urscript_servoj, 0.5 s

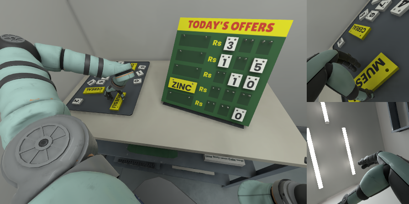R joints 10 11 -36 132 -134 -68 -128, 289 -112 315, 15 44 89, 5 -90 44, 81, tips 13 -10 103, 18 89 104, 3 90 105. L joints 93 104 -111 120 -142 110 -61, 327 512 32, 0 0 -100, 47 -88 0, 54, tips 12 -6 105, 18 -73 105, 3 -73 105. Torso joints 212. Base. Head 39 42. Camera 140 54 481, 46 47 -75, 62 -78 -10
servoj([0.1797, 0.1943, -0.6233, 2.2976, -2.3388, -1.1850, -2.2350]) # right
rq_move(0) # right
set_thumb([0.013, -0.010, 0.103]) # right
set_index([0.018, 0.089, 0.104]) # right
set_middle([0.003, 0.090, 0.105]) # right
servoj([1.6307, 1.8109, -1.9400, 2.0954, -2.4783, 1.9222, -1.0568]) # left
rq_move(85) # left
set_thumb([0.012, -0.006, 0.105]) # left
set_index([0.018, -0.073, 0.105]) # left
set_middle([0.003, -0.073, 0.105]) # left
set_torso([0.212])
set_base([0.000, 0.000, 0.0000])
set_head([0.6799, 0.7330])

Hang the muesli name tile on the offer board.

servoj([1.5926, 1.7816, -1.9470, 2.0824, -2.4732, 1.8747, -1.0062]) # left
rq_move(74) # left
set_thumb([0.012, -0.004, 0.105]) # left
set_index([0.018, -0.074, 0.105]) # left
set_middle([0.003, -0.074, 0.105]) # left
set_base([0.000, 0.000, -0.0003])
